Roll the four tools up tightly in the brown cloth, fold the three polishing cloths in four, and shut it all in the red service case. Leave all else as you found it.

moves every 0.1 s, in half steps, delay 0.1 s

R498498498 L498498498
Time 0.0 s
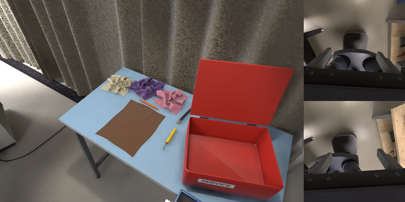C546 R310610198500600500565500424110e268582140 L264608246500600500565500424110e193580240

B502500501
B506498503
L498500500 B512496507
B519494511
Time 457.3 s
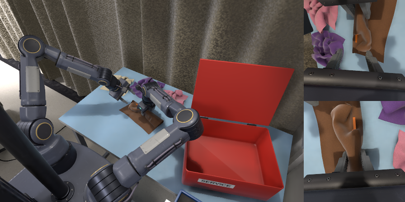C546 R492715435486597521569494573029e535637355 L471698449543588521439546435056e379606428

R498494498519500482500 L511494496477500522500
R500494498519500482500 L513496496477500520500
R500496498519500480500 L515498493477500520500
R499494496521500480500 L516498489477500522500
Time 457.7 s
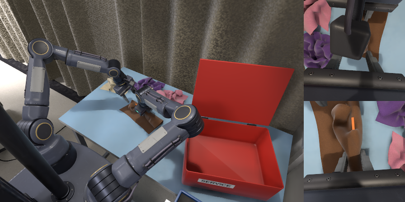C546 R492714435500593536566473570029e532628353 L474697448527596503434521428056e387615435

R497494496521500480500 L518500487477500522500
R497494496521500480500 L520502484477500522500
R498492498521500480500e487490508 L520504484477500522500
R498492498521500480497e492500510 L518502487479500520500
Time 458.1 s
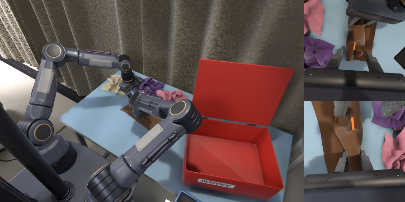C546 R492713434513586549561454565028e529623354 L478698446512598487432498427056e399621437

R497492496523500478496 L518504489479500520500
R497494496523500478509 L517506491477500520500
R498494498523500478500 L515508491479500520500
R498494498523500480497 L513510492479500520500
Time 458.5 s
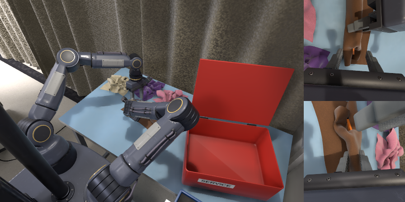C546 R492712434525575562553436556024e527625357 L482699444497596471434477429056e411630438

R497492496523500480500 L513510494481500520500
R497494496520500484500 L511508496484500515500
R498494498512502488497 L508504497490500510500
R498496498507502493500 L501500496495500505500
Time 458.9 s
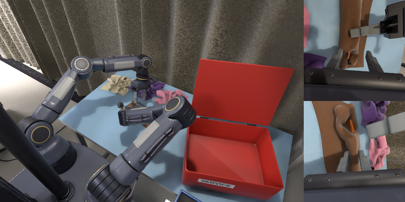C546 R492711434533562571544423546021e526628361 L485701443486590459437460433056e422638436

hold
hold
R500498498500500500497 L500500498500500500500
hold
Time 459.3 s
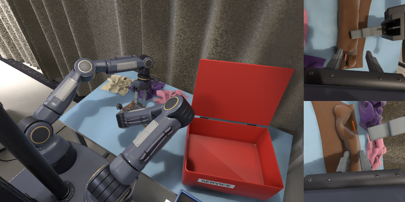C546 R491711434535559573542421544024e525628362 L485701443485589458438458434056e423639436

hold
R498500498500500500496
hold
hold
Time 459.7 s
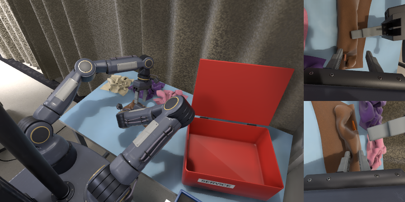C546 R491711434535559573543421544020e525628362 L485701443485589458438458434056e423639436

hold
R499496496500500500507 L498498498500500500503
R497496494 L498498498500500500505
R494492491
R492488487500500500497 L500500498500500500511
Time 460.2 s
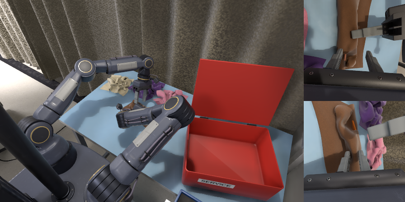C546 R491710433535559572543421544026e525628361 L485701443484589458438458434056e423639436

R489486484500500500493 L502500498502500498500
R485488482498500502500 L504500497505500495506
R475494484495500505500 L508498499510500490500
R468500489491500508493 L512500498514500487504
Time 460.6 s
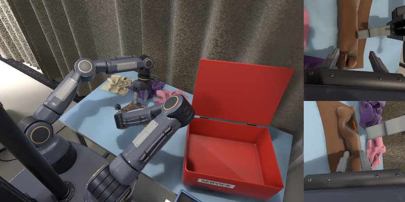C546 R489708430534560572543422545020e524625361 L486701443486591460437461433073e422637436

R464506492489500508493 L516502497517500483500
R468510493491500506500 L516504497519500482503
R475514494495498505494 L511506496521500480500
R481516495496500503496 L507508493521500480500
